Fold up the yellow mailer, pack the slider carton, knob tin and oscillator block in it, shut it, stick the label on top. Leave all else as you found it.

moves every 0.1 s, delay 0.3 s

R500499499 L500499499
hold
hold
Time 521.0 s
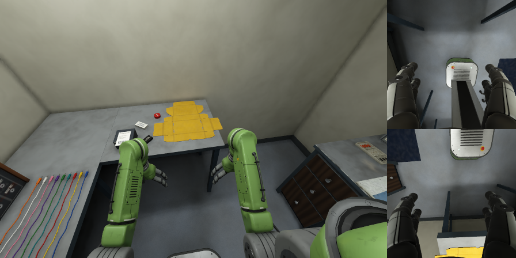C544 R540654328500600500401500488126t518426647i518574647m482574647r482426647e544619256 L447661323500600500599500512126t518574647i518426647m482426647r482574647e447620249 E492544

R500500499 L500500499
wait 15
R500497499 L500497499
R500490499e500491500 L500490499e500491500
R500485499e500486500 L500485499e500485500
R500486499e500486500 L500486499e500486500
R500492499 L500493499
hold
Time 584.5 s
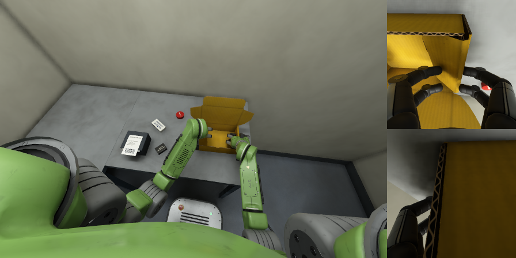C558 R562682347513571569401504514010t518489630i518515628m482511629r482488629e548636227 L508673351512588546401505516032t518524631i518476631m482476631r482522630e459642263 E510558

R499512495 L497513501505491501500t500497498
L498518501508498502500r500507504
L498521501509503502500i500501501
L499524501509506502500t500498500r500510508
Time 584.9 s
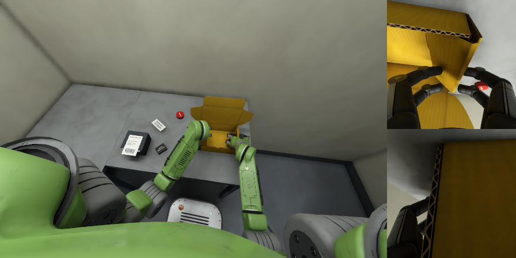C558 R562682347514570570401504516010t518489630i518515628m482511630r482488629e548637227 L507673352506586550400505502030t518523630i518477630m482476631r482519629e459643263 E510558

L499527500509507502500t500499501r500512510
R500512496 L499527499506506501500t500501501r500514513
L498526498501504501500t500502502r500515515
Lt500502501r500515516
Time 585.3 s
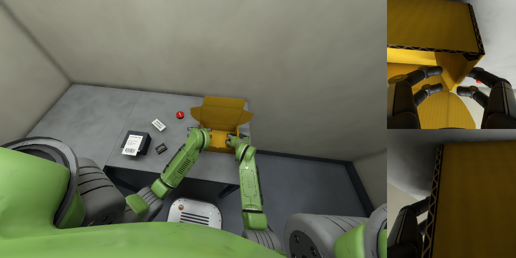C558 R562682348514570570401504516010t518489630i518515628m482511630r482488629e548637228 L508675354506577563400502507028t518521629i518477630m482476631r482517623e455644259 E510558

Lr500516517
Li500502500
R500512498504500500500 L497520498
L497509498493499500500
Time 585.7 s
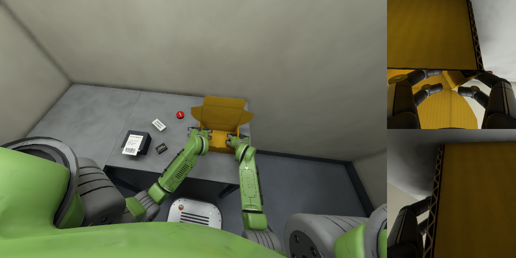C558 R562682348515570570401504517010t518489630i518515628m482511630r482488629e548637228 L509675355509571570401500513030t518522631i518477631m482476631r482519623e453645256 E510558

L496501500493498500500
L497498502495496500500
L497497504496492500500i500503499r500512507
L497495505498487499500r500494495
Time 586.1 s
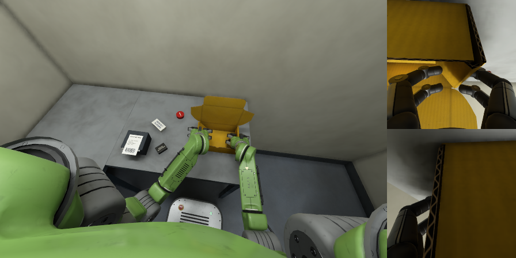C558 R562682348514570570401503517010t518489630i518515628m482511630r482488629e548637228 L508674354509572568401500513031t518524631i518477631m482476631r482522629e453645256 E510558

R500512498 L497498504499484499500t500499499r500490492
L498501503500484500500i500503499r500490493
L499501503500488500500t500499499
L499501502500494500500i500502499
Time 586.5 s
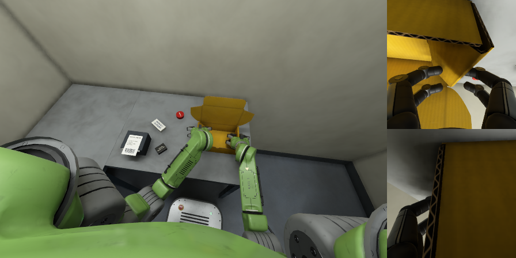C558 R562682347514570570401503517010t518489630i518515628m482511630r482488629e548636226 L507672354499576565400501497031t518523631i518477631m482476631r482530636e456644258 E510558

hold
Lt500498500
hold
L500504501500501500500i500501500
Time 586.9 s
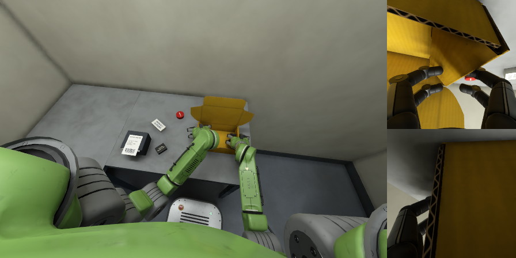C558 R562682347514570570401503517010t518489630i518515628m482511630r482488629e548636227 L506672354490576564401501483030t518523630i518478630m482476631r482523631e460643262 E510558

L501509502500503500500
L501513502500505501500
L501515501500506501500i500500501
L501515499500508500500
L501513498501512500500t501500500
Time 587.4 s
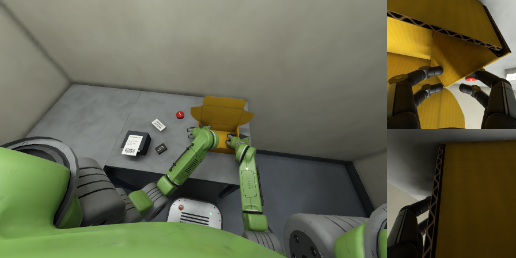C558 R562682347514570570401503517010t518489630i518515628m482511630r482488629e548636227 L506673355491576565401501484029t518523631i518478630m482476631r482523631e459644261 E510558

L501511498502515500500
L500509498502515500500
L500506498502512500500t500501500
Lt499501500
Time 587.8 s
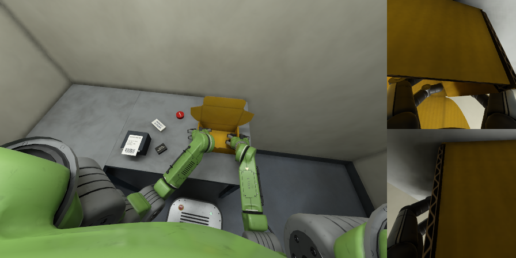C558 R562682347514570570401503517010t518489630i518515628m482511630r482488629e548636226 L507679354499575566400501498029t518522630i518477631m482476631r482523631e456645258 E510558

hold
hold
L499501501t500495500i500501500m500506500r500494500
L498502501
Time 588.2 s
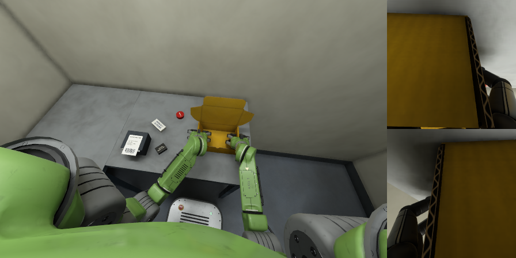C558 R562682347514570570401503516010t518489630i518515628m482511630r482488629e548636227 L508681353510574567401501514030t519522630i518477631m482476631r482523631e452645254 E510558

L497501501
L497500501t500497500m500506499r500494499
L497500501i500501499m500506499r500494499
L497499502t500498500i500501499m500505500r500494500
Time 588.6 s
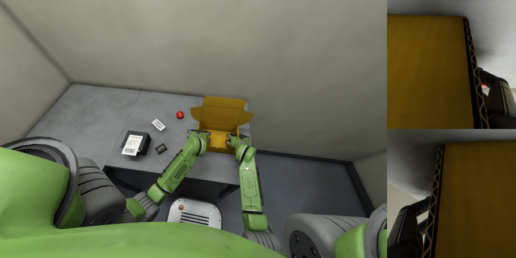C558 R562682347514570570401503516010t518489630i518515628m482511630r482488629e548636227 L507682353510574567401501514027t518519630i518477631m482480631r482519631e452645254 E510558

L497499502t500497500m500501500r500501500
L497499501t500497500m500500499r500502500
Lt500497500
Lt500497500
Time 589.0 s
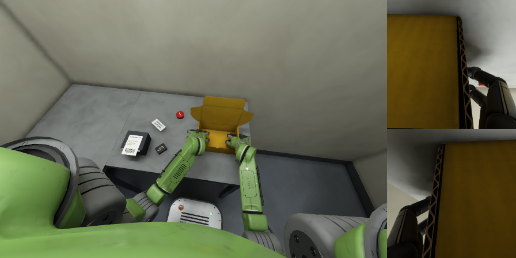C558 R562682347514570570401503516010t518489630i518515628m482511630r482488629e548636227 L506681354510574567401501514024t518517631i518476631m482483631r482514631e451645253 E510558

L499500501t500497500
Lt500497500i500501500
hold
Lt500498500
Lt500498500
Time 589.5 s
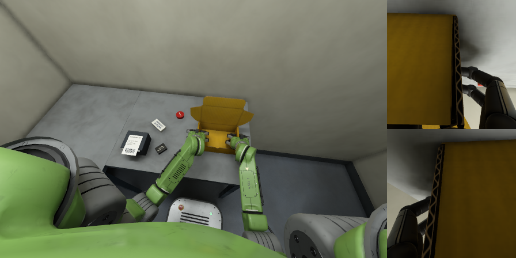C558 R562682347514570570401503516010t518489630i518515628m482511630r482488629e548636227 L505681354510574567401500514020t518512631i518476631m482481632r482516631e451645253 E510558

Lt500501499i500505498m500505497r500495498
Lt500494495i500516493m500516492r500485492
Lt500488490i500525486m500525484r500477485
Lt500486490i500524486m500525483r500478485
Lt500486491i500517491m500523485
Li500514493r500481487
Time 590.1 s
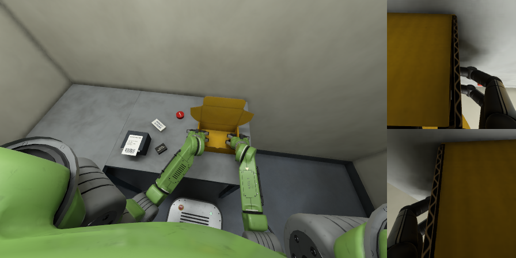C558 R562682347514570570401503516010t518489630i518515628m482511630r482488629e548636227 L505681354510574567401500514015t518510630i518479630m482483630r482511629e451645253 E510558

hold
L501500501i500515492r500481486
hold
hold
L501500500503499501500
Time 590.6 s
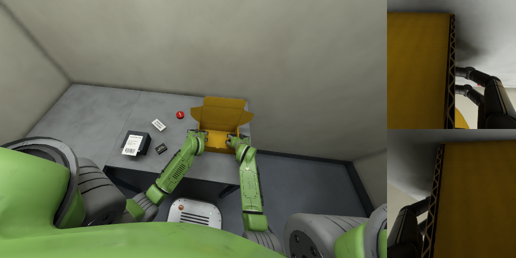C558 R562682347514570570401503516010t518489630i518515628m482511630r482488629e548636226 L505681354510574567401500514005t518507629i518486627m482487629r482508628e451645253 E510558

L501500500505498502500t500490493i500510496m500519488r500485489
L501504500506497501500t500493495i500505499m500514491r500489492
L501508500506498500500t500495497i500501501m500511494r500491494
L501511500503499500500t500497498i500499502m500509495r500494495
L500515500502498501500t500498499i500497502m500508495r500495496
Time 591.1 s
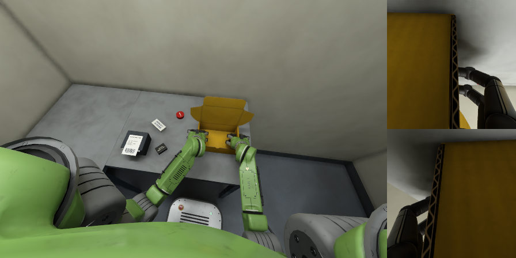C558 R562682347514570570401503516010t518489630i518515628m482511630r482488629e548636226 L505681354508572569401498513005t518507629i518486627m482487630r482508629e451645252 E510558

L500518500i500500499m500506496r500497498
L500520500t500499500r500498499
Li500500499m500504497
L499519500m500504498r500498499
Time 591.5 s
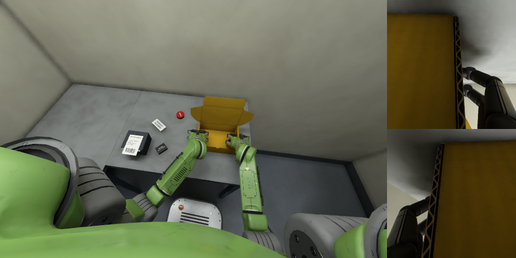C558 R562682347514570570401503516010t518489630i518515628m482511630r482488629e548637227 L506682355507569572401497512006t518508628i518485629m482487630r482508628e451645253 E510558

L499519500504497502500t500498500i500498501m500503498
Lm500503499
Lt500498500r500498500
hold
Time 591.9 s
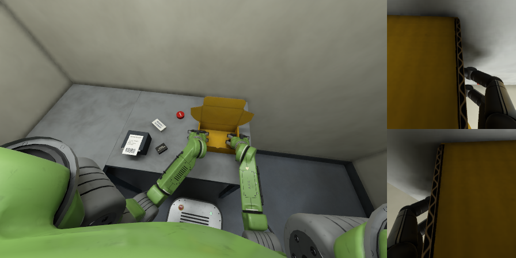C558 R562682348514570570401503516010t518489630i518515628m482510630r482488629e548637228 L506683355508571570401498513008t518509629i518485628m482488629r482510628e452645254 E510558

R501511498m500498499r500501500 L499516501t500499500m500502499r500498500
R501507498503501500500t500501500m500499500 L500509502505497501500m500501500r500499500
R501503498502502500500t500499500i500501500m500501500r500499500 L501501502504497500500t500501500m500499500r500500499
R500498498500501501500t500498500i500502500m500501500 L502495503502498500500i500499500m500498500r500501500
R499492499497498503500t500498500i500503500m500502500r500498500 L503490502498500499500t500502500i500497500m500498500r500502500
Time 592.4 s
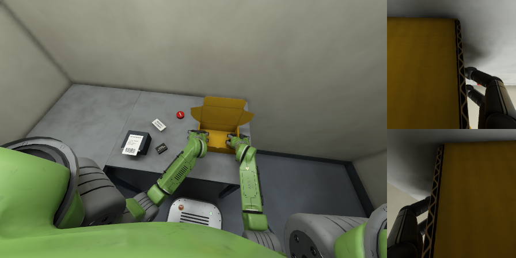C558 R562682347514570570401503516010t518489630i518515628m482510630r482488629e548637227 L506683354507572569401498513010t518510629i518484628m482488629r482510629e452645254 E510558

R498482498486498504500t500498499i500503500m500503499r500497499 L502480499487501500500t500502499m500498499r500503499
R497473495475498506500t500493501i500506501m500508500r500494500 L500473495475501501500t500507500i500493501m500494500r500507500
R495470494468497510500t500489499i500508501m500510500r500490500 L502471493467502499500t500512500i500492501m500492501r500511501
R492472494466496514500t500491500i500506502m500508501r500492501 L506473492463504495500t500510501i500494502r500509502
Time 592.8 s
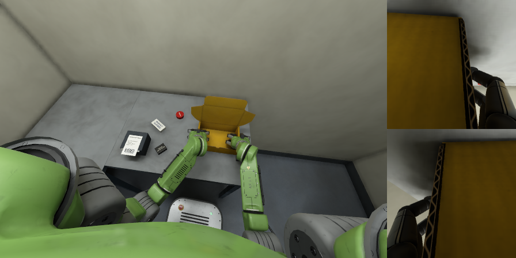C558 R561681345512573567401501516014t518486631i518517628m482512630r482486630e547636226 L506680354508574567401499512013t518512630i518483628m482486629r482512629e452645253 E510558

R482481495469496517500t500496499i500503502m500505501r500496501 L516482491466504491500t500505501i500498502
R473493496475497518500i500499502 L524493490471503489500i500501501
R480504497484498513500t500501500 L517504492481502492500m500499500
R492510498491499506500i500499500 L506510496490501496500
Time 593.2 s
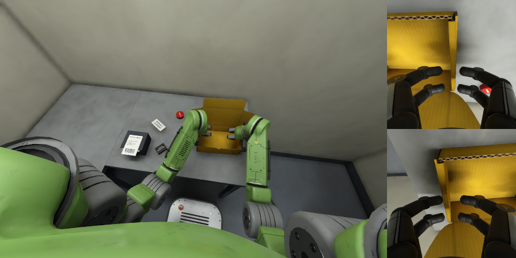C558 R559670343497595531401493512031t518477631i518523629m482521630r482477630e550628249 L508670350511595528401507515031t518522630i518476629m482479630r482521629e463639272 E510558

R497512497496500502500 L501512497496500498500
R497516497 L500516497
R497519497t500500502 L500517497
R498520498t500501503 L501519497t500501504
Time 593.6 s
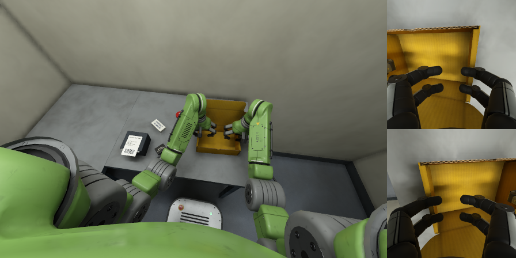C558 R552670341479598506403479513030t518477629i518523631m482522631r482477630e553621262 L515670347522598499403522514031t518523630i518476630m482478630r482523630e467634282 E510558

Rt501500504r500500501 Lt500502505r500502502
R497518497t501500505 L501517497t500502506
R497508497t501499506 L501507497t500503506r500503503
R499498496 L498497497t500503507
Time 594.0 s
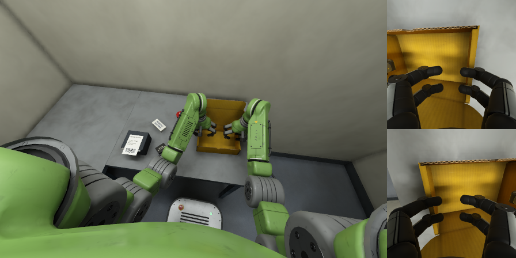C558 R552671343481598505403481513030t518477628i518523631m482522631r482477630e553622266 L515671349522598499403521514029t518521627i518477630m482478630r482521629e468634286 E510558

R513488492500501503500t500499505e504492492 L485487496500499500500e496503496
R527479486501501499500 L469479494501499502500t501503504
R533473483501500496500t499500499 L462474493501500503500t500500499r500500499
R533474484500500495500t500500497 L461474493501500504500t500499497r500499499
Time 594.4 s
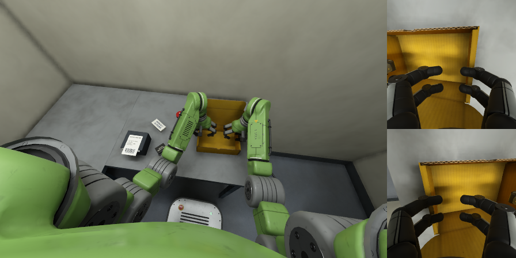C558 R552669341481598503403480513029t519478631i518523630m482522631r482477631e553621264 L515669347521598497403521514030t518522631i518477630m482478630r482523631e468633284 E510558

R534475486499500495500 L462475495501500505500
R532478489499500495500t500500498 L465478497500500506500t500499498
R520487493 L478486499500500504500
R507496497 L492495499
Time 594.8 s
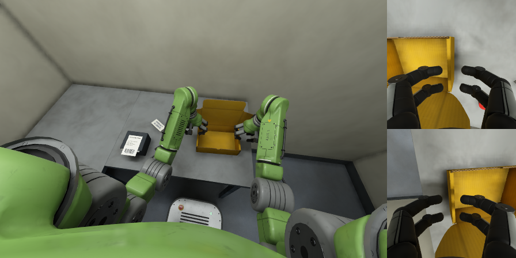C558 R565660335485599504402485513030t518477633i518523630m482522631r482477631e555615260 L500660345516599499402516513031t519524633i518477630m482478630r482524631e463630281 E510558

hold
hold
L499500499
hold
